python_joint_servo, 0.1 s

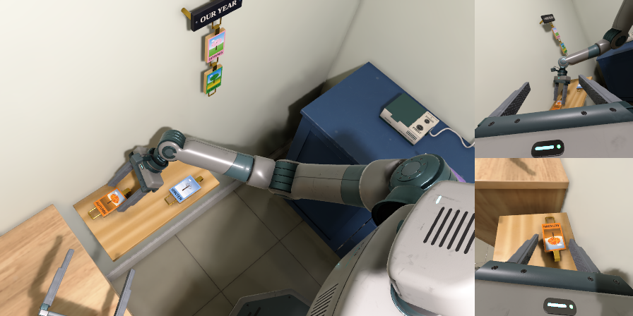R joints 32 8 -26 73 49 -64 138, 737 -12 898, 36 61 -70, 86 -51 0, 80. L joints 7 48 -14 112 121 -43 89, 553 192 1136, 39 -92 -7, -86 -34 -37, 128. Torso joints 885. Base. Camera 245 263 2062, 20 -45 -87, -83 -55 9
right.servo_j([0.567, 0.146, -0.457, 1.275, 0.855, -1.109, 2.417])
right.gripper.move(0.080)
left.servo_j([0.119, 0.833, -0.243, 1.956, 2.112, -0.759, 1.547])
left.gripper.move(0.128)
torso.move(0.885)
base.move(0.000, 0.000, 0.000)

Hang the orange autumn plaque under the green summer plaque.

right.servo_j([0.569, 0.133, -0.456, 1.234, 0.858, -1.082, 2.393])
